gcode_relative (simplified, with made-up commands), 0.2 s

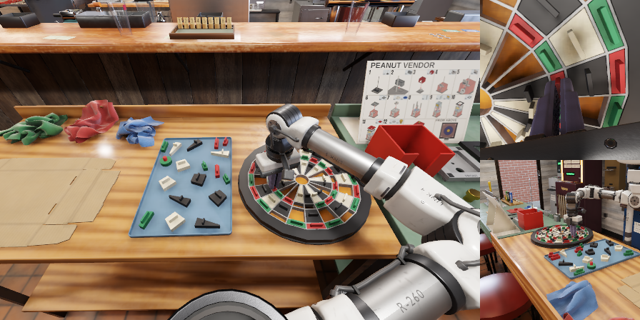R 637 -170 35, 0 -1 -100, -20 98 -1, 4. Base. Camera 251 -12 526, 71 -10 -69, -14 -99 0

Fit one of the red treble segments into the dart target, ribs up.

G91 G1 X0.0 Y0.0 Z0.0 A0.0 B-0.1 C0.2 S17.7
